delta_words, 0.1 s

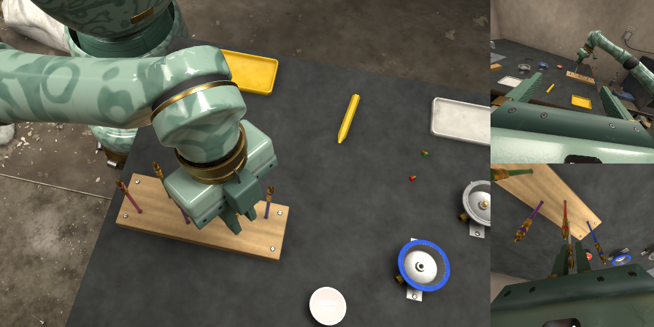R -5 513 154, 19 96 -21, 75 0 66, 14. L 151 386 624, -18 10 -98, -98 -6 18, 110. Camera 627, 0 92 40, 100 0 0

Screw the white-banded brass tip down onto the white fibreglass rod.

R right 1 away 2 ccw 30 L right 0
